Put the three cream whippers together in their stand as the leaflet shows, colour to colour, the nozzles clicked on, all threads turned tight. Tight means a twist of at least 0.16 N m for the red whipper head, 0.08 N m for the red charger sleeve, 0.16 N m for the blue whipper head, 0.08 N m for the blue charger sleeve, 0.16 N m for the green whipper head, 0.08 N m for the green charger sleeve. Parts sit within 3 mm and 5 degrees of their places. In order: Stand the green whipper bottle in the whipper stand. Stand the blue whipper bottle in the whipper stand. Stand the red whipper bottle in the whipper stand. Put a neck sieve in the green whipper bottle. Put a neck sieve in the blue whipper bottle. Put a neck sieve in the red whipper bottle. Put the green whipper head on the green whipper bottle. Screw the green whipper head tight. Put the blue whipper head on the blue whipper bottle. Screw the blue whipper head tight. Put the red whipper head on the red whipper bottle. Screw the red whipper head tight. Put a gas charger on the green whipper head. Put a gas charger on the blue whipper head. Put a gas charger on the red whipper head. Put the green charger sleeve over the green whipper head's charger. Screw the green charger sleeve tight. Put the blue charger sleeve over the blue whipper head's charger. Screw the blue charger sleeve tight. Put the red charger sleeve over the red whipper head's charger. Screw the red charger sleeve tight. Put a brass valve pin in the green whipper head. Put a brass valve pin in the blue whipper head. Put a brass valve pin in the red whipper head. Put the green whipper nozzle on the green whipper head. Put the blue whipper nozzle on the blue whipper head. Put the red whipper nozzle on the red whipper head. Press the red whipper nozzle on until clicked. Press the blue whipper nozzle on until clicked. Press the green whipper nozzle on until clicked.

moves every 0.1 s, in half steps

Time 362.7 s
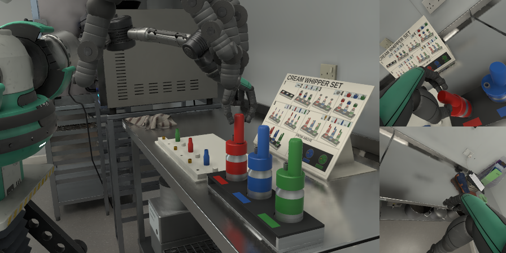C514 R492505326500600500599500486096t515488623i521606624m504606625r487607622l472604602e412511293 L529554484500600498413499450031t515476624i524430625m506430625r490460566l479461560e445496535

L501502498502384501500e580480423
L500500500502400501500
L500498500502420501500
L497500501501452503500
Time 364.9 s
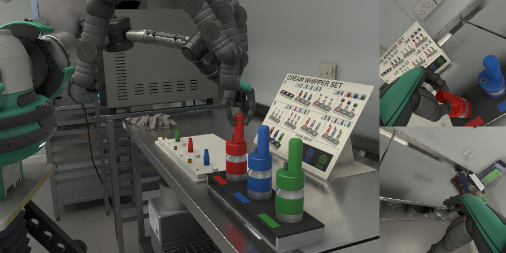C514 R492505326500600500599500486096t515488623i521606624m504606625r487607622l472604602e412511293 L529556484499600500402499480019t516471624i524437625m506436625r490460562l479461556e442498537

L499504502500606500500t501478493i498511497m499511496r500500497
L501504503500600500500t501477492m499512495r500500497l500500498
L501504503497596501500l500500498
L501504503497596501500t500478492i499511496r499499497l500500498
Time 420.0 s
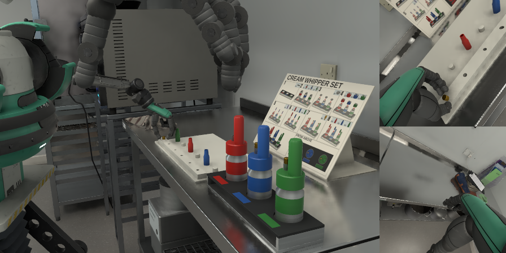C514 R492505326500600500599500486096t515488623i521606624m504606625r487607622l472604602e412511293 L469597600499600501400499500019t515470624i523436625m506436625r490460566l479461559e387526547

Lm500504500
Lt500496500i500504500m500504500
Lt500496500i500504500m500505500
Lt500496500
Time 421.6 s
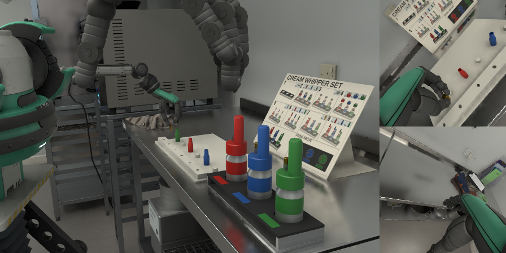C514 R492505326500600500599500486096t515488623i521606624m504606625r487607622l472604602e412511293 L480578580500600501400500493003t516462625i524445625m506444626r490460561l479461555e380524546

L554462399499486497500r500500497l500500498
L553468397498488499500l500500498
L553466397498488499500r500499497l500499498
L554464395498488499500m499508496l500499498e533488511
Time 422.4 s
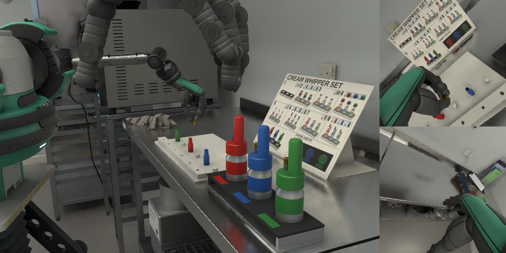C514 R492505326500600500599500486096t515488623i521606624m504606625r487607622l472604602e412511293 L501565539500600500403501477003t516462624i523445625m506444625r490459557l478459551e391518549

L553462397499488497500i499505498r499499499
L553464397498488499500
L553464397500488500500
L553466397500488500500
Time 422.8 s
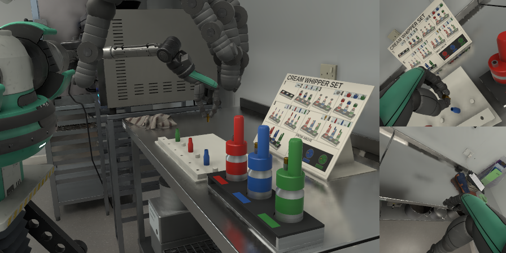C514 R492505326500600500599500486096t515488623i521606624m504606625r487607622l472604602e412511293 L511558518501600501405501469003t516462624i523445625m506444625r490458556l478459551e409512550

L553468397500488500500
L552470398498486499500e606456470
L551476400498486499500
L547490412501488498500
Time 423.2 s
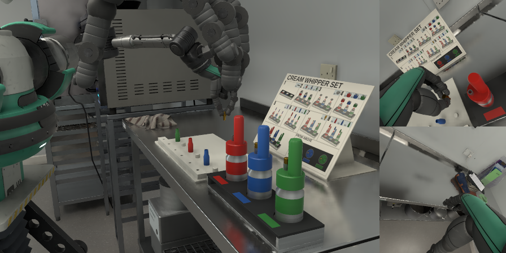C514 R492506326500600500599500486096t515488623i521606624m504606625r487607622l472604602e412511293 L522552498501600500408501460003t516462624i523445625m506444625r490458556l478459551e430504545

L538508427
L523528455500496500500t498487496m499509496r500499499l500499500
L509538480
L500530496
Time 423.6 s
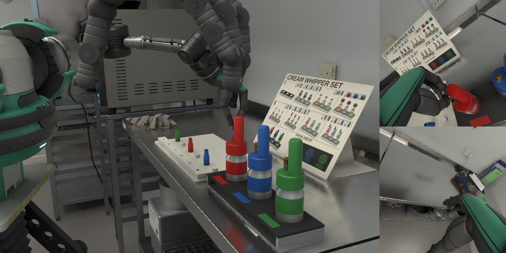C514 R492506326500600500599500486096t515488623i521606624m504606625r487607622l472604602e412511293 L526558490501600501410501457002t515462625i523445625m505444625r490457556l478458551e441503539

L499512502t498491497i500502499m500507497
hold
hold
hold
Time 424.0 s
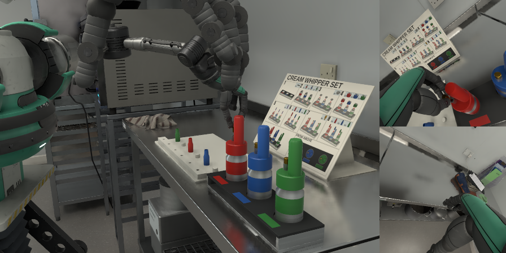C514 R492505326500600500599500486096t515488623i521606624m504606625r487607622l472604602e412511293 L526559490501600501409501458003t515463625i524445625m506444625r490457556l478458551e441503539

L500502500
L500506500
L501510498
L501512498
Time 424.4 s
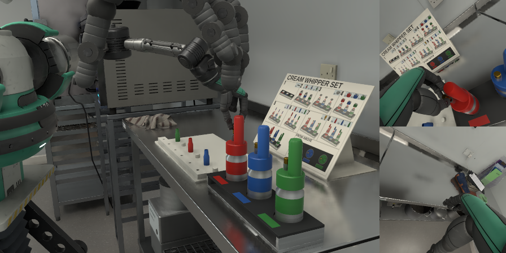C514 R492505326500600500599500486096t515488623i521606624m504606625r487607622l472604602e412511293 L526560490501600501409501458003t515463625i524445625m506444625r490457556l478458551e441504539

L501512498
L498512499
L498510499
L500512500
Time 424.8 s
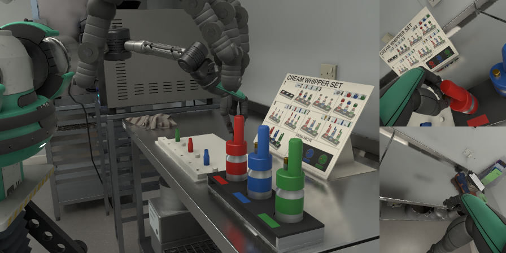C514 R492505326500600500599500486096t515488623i521606624m504606625r487607622l472604602e412511293 L526563490501600501409501458003t515463625i524445625m506444625r490457556l478458551e441504539

L500512500
L500512500
L500510500
L500508500
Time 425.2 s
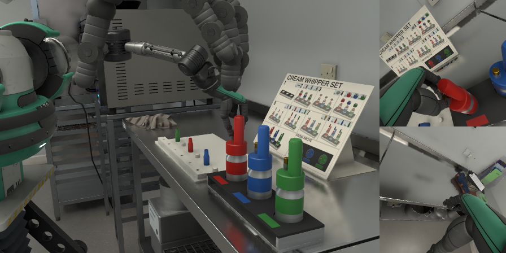C514 R492505326500600500599500486096t515488623i521606624m504606625r487607622l472604602e412511293 L526564490501600501409502458003t515463625i524446624m506444625r490457556l478458551e442505539

L500498500t498489496m500508496
hold
hold
hold
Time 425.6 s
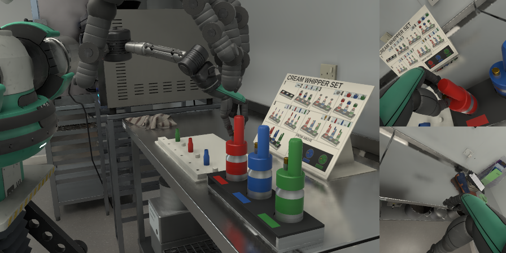C514 R492506326500600500599500486096t515488623i521606624m504606625r487607622l472604602e412511293 L526564490501600501409501458003t515463625i524445624m506444625r490457556l478458551e442505539

hold
hold
L499500502t498493498i500501500m500505498
Lt500499500i500501500m500501500
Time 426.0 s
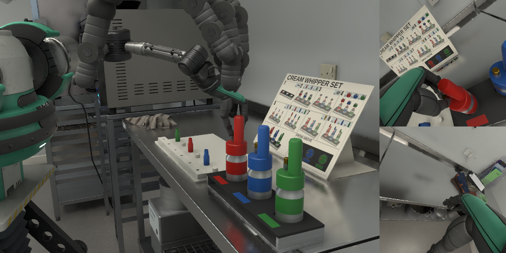C514 R492505326500600500599500486096t515488623i521606624m504606625r487607622l472604602e412511293 L526564490501600501409501458003t515463625i524445625m506444625r490457556l478458551e442505539

Lt500501500i500499500m500499500
L500500500t500501500i500498500m500498500
Lt500502500i500497500m500498500
L500496500t500502500i500497500m500497500
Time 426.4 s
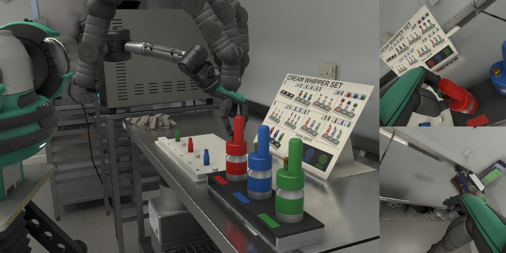C514 R492505326500600500599500486096t515488623i521606624m504606625r487607622l472604602e412511293 L526564490501600501409501458008t515465625i524443625m506442626r490457556l478458551e442505539

L497476505t500507499i500492500m500492499r500502502l500501502
L494454515t500509500i500490501m500490500r500501504l500501503
L483458548t500508500r500503505l501502506
L469478581i500495500r500501506l501501503
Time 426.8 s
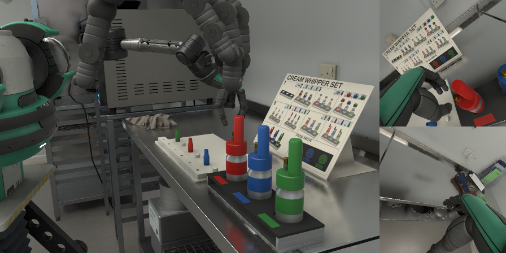C514 R492506325500600500599500486096t515488623i521606624m504606625r487607622l472604602e412511293 L524558496501600501409501458026t515474625i524433626m506432625r490460560l478460555e438504541

L460502604i500498500r500500504l501502504
L459514606r500500504l501501503
L461520607
L462520605r500500502l500500502
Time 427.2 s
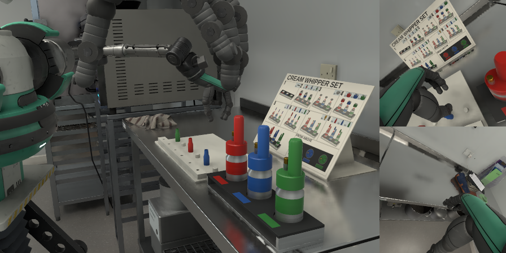C514 R492505326500600500599500486096t515488623i521606624m504606625r487607622l472604602e412511293 L516560517501600500409501458028t515475625i524432625m506432626r490460565l479461559e420509548

L460520604l500500501
L461520602499498502500r500500501
L460520604
L460520604
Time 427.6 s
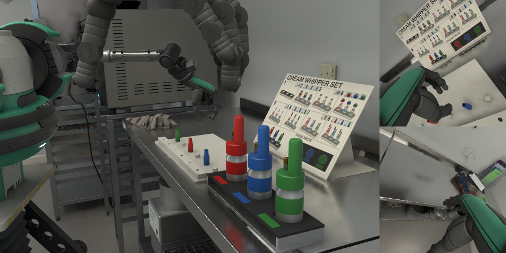C514 R492505326500600500599500486096t515488623i521606624m504606625r487607622l472604602e412511293 L508564538500600500410500457028t515475625i524432625m506432626r490460566l478461559e405514550

L459520606e441518495
L462520605e448518494
L462520605e456520494
L460520604
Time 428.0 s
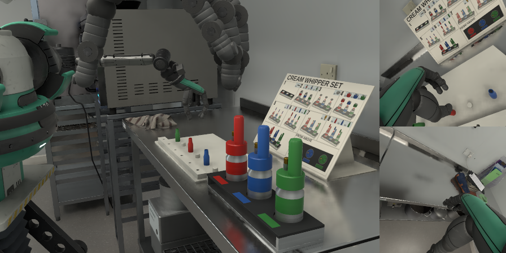C514 R492505326500600500599500486096t515488623i521606624m504606625r487607622l472604602e412511293 L500568559501600500410500457028t515475625i524432625m506432626r490460566l479461559e394517549

L459522606
L460520604
L460520604
L460520604501500503500
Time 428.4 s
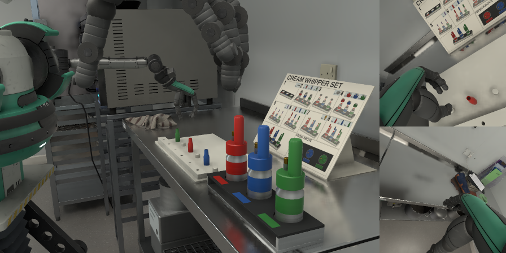C514 R492505326500600500599500486096t515488623i521606624m504606625r487607622l472604602e412511293 L492573580501600500410500457028t515475625i524432625m506432626r490460566l479461559e388518548

L462520605
L463522603e509504500
L464534594e512504502
L469544581e520506502
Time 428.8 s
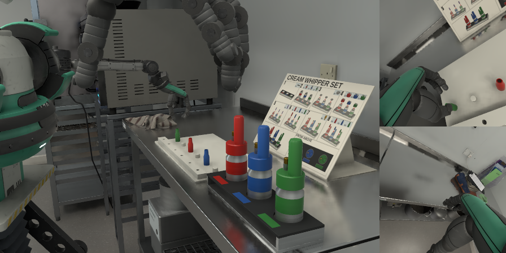C514 R492506326500600500599500486096t515488623i521606624m504606625r487607622l472604602e412511293 L485578600499600500410499457028t515475625i524432625m506432626r490460566l479461559e390518549

L479550555e520498504
L493542526e515498502
L495532504
L501508498
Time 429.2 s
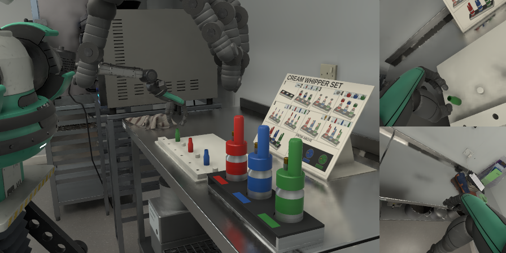C514 R492505326500600500599500486096t515488623i521606624m504606625r487607622l472604602e413512293 L483586605499600500410500457028t515475625i524432625m506432626r490460566l479461559e393519549

hold
hold
L500516500
L503534499498498499500
L501544498
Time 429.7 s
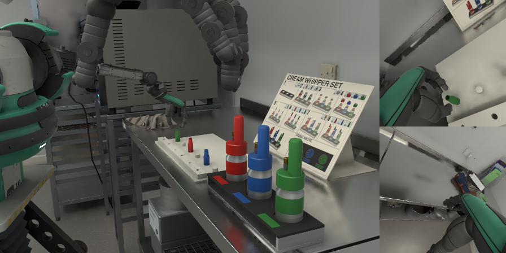C514 R492505326500600500599500486096t515488623i521606624m504606625r487607622l472604602e413511293 L483589605499600500410500456028t515475625i524432625m506432626r490460566l479461559e394518549

L500544500
L500542500
L500534500
L500520500
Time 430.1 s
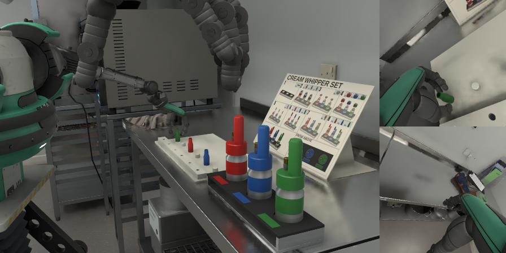C514 R492505326500600500599500486096t515488623i521606624m504606625r487607622l472604602e413511293 L483597605500600500410499456028t515475625i524432625m506432626r490460566l479461559e398518550

hold
hold
hold
Lt500494500i500505500m500505500
L500500500500502500500
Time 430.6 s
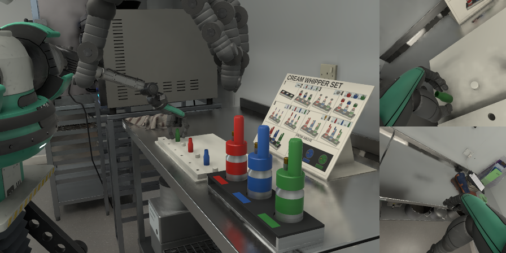C514 R492505326500600500599500486096t515488623i521606624m504606625r487607622l472604602e413511293 L483598605500600500410500456027t515474625i524433626m506432626r490460566l479461559e398518550

Lt500494500i500506500m500506500
L500500500500500500500t500494500i500506500m500506500
Lt500495500i500506500m500506500
Lt500499500i500502500m500506500
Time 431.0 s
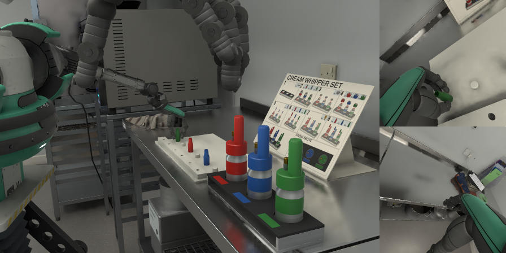C514 R492505326500600500599500486096t515488623i521606624m504606625r487607622l472604602e413511293 L483598605500600500410500456014t515468625i524439626m506439626r490460566l479461559e398518550

Lt501493498i499503499m500503499
L500496500t502482494i498508497m500506496r500500498l500500498
L500472500t503472489i498512495m500510494r500500497l501500497
L502444497t503472488i498513495m499512493
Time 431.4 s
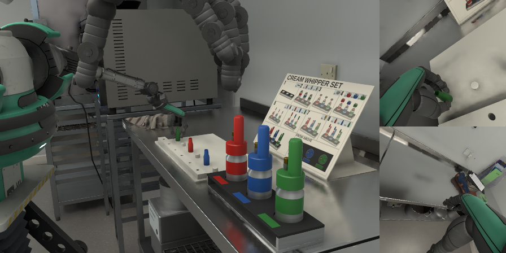C514 R492505326500600500599500486096t515488623i521606624m504606625r487607622l472604602e413511293 L483596605500600500410500456011t515467625i524440626m506440625r490460564l478461558e397518550

L504414489t503472489i497514495m499513494r500500497l501499497
L507396479t503473489r500500497
L515394460l501500498
L523404442t502474489i497515494r500500497l500500498
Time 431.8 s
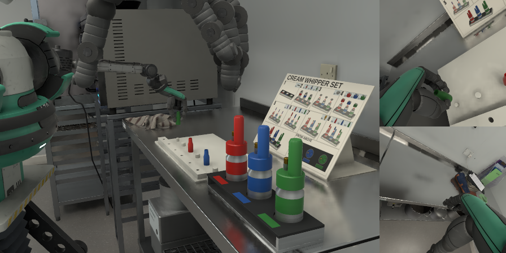C514 R492505326500600500599500486096t515488623i521606624m504606625r487607622l472604602e413511293 L485578601500600500410500456010t516465624i524440626m505440625r490460561l479460555e391518549

L529422423
L534438411r500499497l500500498
L537454401
L540466396r500499498l500499498
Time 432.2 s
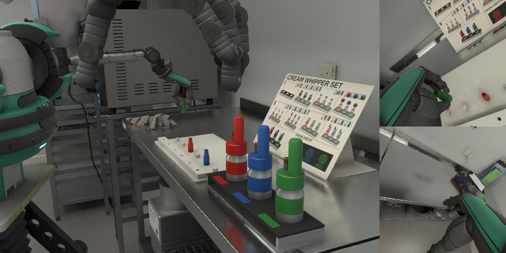C514 R492505326500600500599500486096t515488623i521606624m504606625r487607622l472604602e413511293 L491564584500600500410500456010t515465624i524440625m505440625r490459558l479460553e388517549

L541472393500502500500
L541474393
L540474392m500514493r500499499l500499499
L540476392
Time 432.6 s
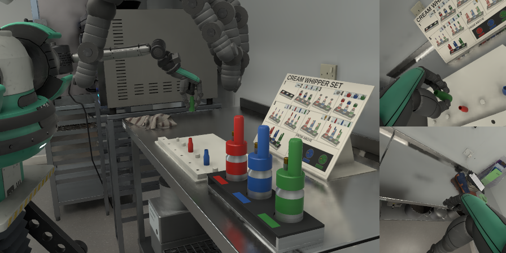C514 R492505326500600500599500486096t515488623i521606624m504606625r487607622l472604602e413511293 L499559562500600500410500457010t515465624i524440625m505440625r490459557l478459551e392515549

L542474393
L541474394r499498499
L541474394
L539474393499502502500
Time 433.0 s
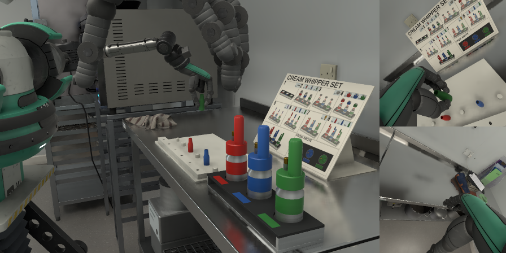C514 R492505326500600500599500486096t515488623i521606624m504606625r487607622l472604602e413511293 L507554541500600500410500457010t515465624i524440625m505440625r490457556l478458551e402513550

L542474393
Re500502500 L541474393e577476493
L540474392e579472485
L541472394e581468481
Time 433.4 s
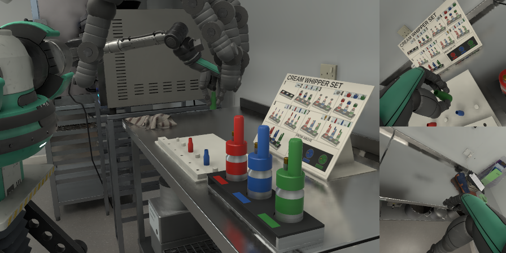C514 R492505326501600500599499486096t515488623i521606624m504606625r487607622l472604602e413512293 L515548519500600500409500458010t515465624i524440625m505440625r490457556l478458551e417509549

L539476393
L541472394
L539474393500502500500
L541474394
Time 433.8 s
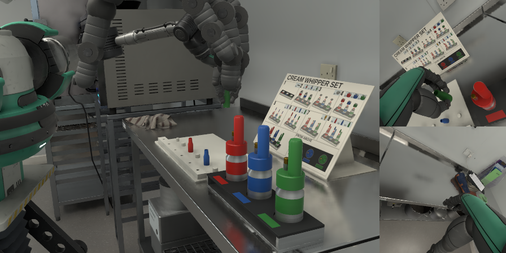C514 R492505326500600500599500486096t515488623i521606624m504606625r487607622l472604602e413512293 L523544498499600500409499458010t515465624i524440625m505440625r490457556l478458551e435503542

L540474392e584468444
L540474392e581470437
L539474393e575470432
L539474393e571476425
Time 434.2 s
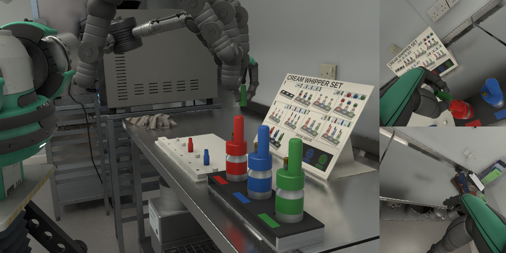C514 R492505326500600500599500486096t515488623i521606624m504606625r487607622l472604602e413512293 L531539476499600501409499458010t515465624i524440625m505440625r490457556l478458551e452498530

L541472394e566474418
L541474394
L539480393499502497500
L539490393
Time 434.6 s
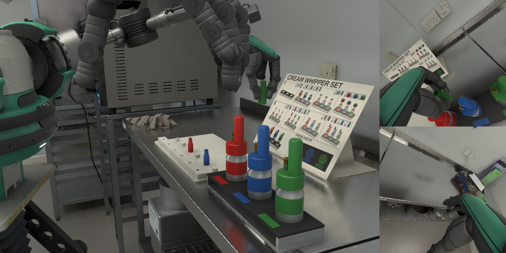C514 R492505326500600500599500486096t515488623i521606624m504606625r487607622l472604602e413512293 L540534455499600501409500459010t515465624i524440625m505440625r490457556l478458551e464493512

L537510401
L531530416e532504422
L522550439
L516558459
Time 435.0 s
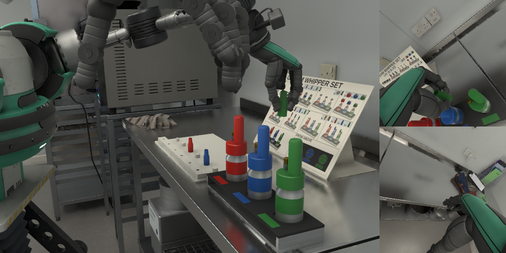C514 R492506326500600500599500486096t515488623i521606624m504606625r487607622l472604602e413512293 L546539438500600501409500459010t515465624i524440625m505440625r490457556l478458551e471494496

L509568475500500500500
L505572487
L503566495
L500552500
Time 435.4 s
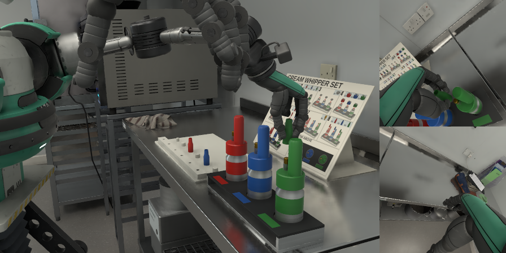C514 R492505326500600500599500486096t515488623i521606624m504606625r487607622l472604602e413512293 L547552434500600501409500459010t515465624i524440625m505440625r490457556l478458551e474501493

L499530502t502475489
hold
hold
hold
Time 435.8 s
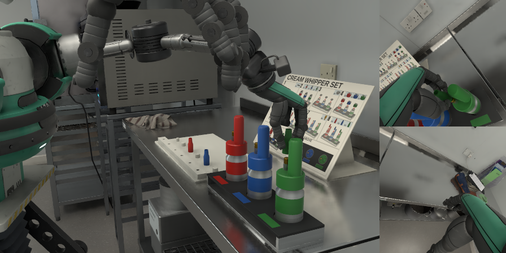C514 R492505326500600500599500486096t515488623i521606624m504606625r487607622l472604602e413512293 L547556434500600501409500459010t515465624i524440625m505440625r490457556l478458551e474503493

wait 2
L498504499499500497500
L499508497500500496500
L498512499500500496500
L498512499
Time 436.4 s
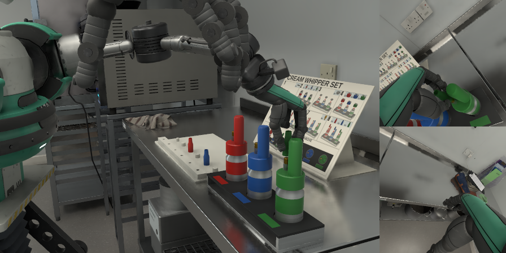C514 R492505326500600500599500486096t515488623i521606624m504606625r487607622l472604602e413512293 L547558434502600501409502459010t515465624i524440625m505440625r490457556l478458551e474504494

L498512499501500498500
L501512498
L500510500e501500498
Re496494500 L500512500e503498499
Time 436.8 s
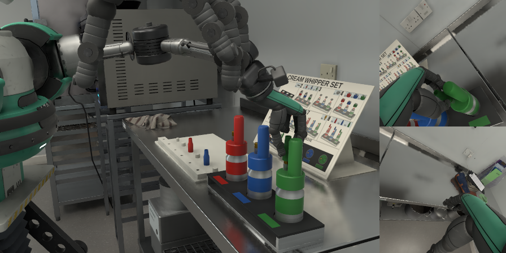C514 R492505326500600500599500486096t515488623i521606624m504606625r487607622l472604602e413512293 L547560434503600501409503459010t515465624i524440625m505440625r490457556l478458551e474504494

L500512500
L500508500
L497514501
L497512501
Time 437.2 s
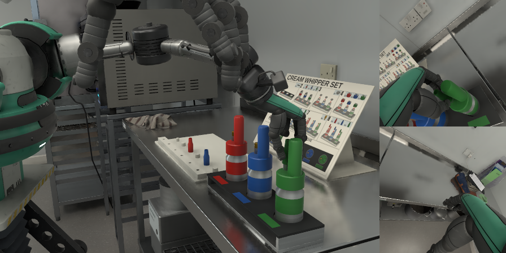C514 R492506326500600500599500486096t515488623i521606624m504606625r487607622l472604602e412511293 L547562434503600501409503459010t515465624i524440625m505440625r490457556l478458551e474505494

L500516500
L500520500
L499524502t502476491i497516494
L500500500
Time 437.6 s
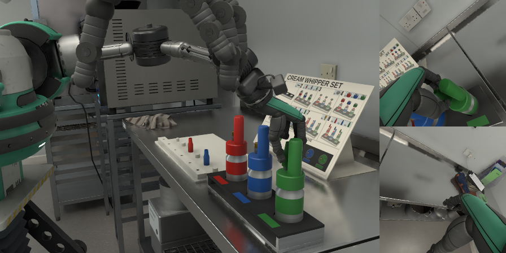C514 R492505326500600500599500486096t515488623i521606624m504606625r487607622l472604602e412511293 L547564434503600501409503459010t515465624i524440625m505440625r490457556l478458551e474506493

L502486501
hold
Lt502474490i496513495m500513494
hold
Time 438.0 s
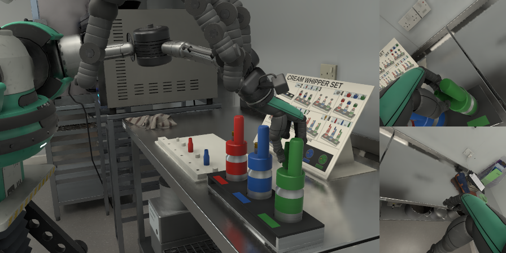C514 R492506326500600500599500486096t515488623i521606624m504606625r487607622l472604602e412511293 L547563434502600501409503459010t514466624i525442625m506441625r490457556l478458551e474505494

hold
hold
hold
L500500500
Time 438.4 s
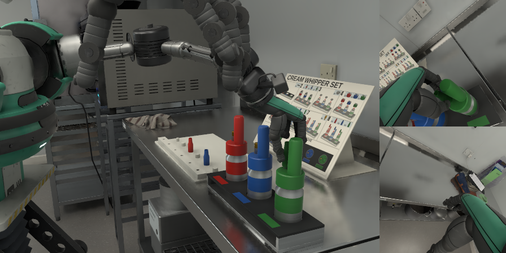C514 R492506326500600500599500486096t515488623i521606624m504606625r487607622l472604602e412511293 L547563434503600501409503459011t514467624i523441626m506440625r490457556l478458551e474505494

hold
L497498501
hold
hold
hold
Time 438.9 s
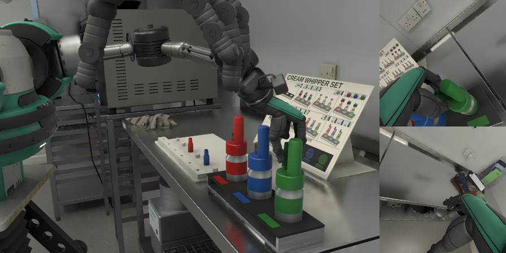C514 R492506326500600500599500486096t515488623i521606624m504606625r487607622l472604602e412511293 L547563434503600501409503459011t514467624i523441626m506440625r490457556l478458551e474506494

Lt503474490m500513494
Lt502487496i499507497m500506497
L497494501t500501500i500499500m499500500
Lm499499500
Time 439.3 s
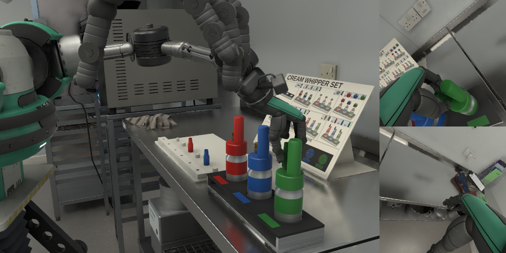C514 R492506326500600500599500486096t515488623i521606624m504606625r487607622l472604602e412511293 L547563434503600501409503459014t514468625i524440626m506439626r490457556l478458551e474506494

Lt500501500i500498500m500498500
Lt500501500i500498500m500498500
L500494500t500503500i500497500m500497500
L500470500t501507500i500493500m500493500r500501502l500501501
